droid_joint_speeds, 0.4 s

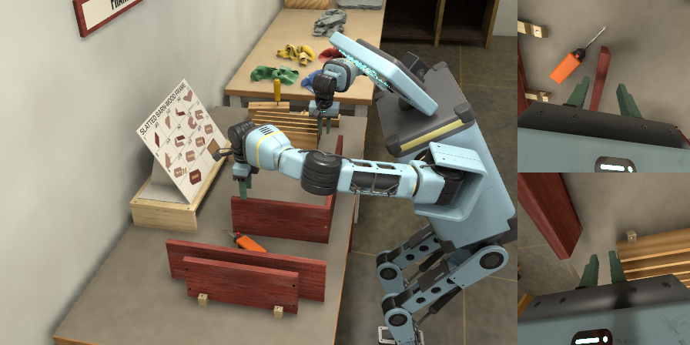R joints 136 74 -99 133 94 -99 -24, 368 -345 151, -3 -14 -99, 99 -12 -1, 20. L joints 132 15 -101 64 -76 87 39, 624 102 171, 1 -2 -100, -14 -99 2, 50. Torso joints 367. Base. Camera 431 1433 1117, 9 -83 -55, -100 -9 -3

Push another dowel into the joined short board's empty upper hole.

[-0.10, 0.44, 0.02, -0.24, -0.45, -0.24, -0.73, 0.82, 0.00, 0.00, 0.00, 0.00, 0.00, 0.00, 0.00, 0.55, 0.000, 0.000, 0.000, 0.000]
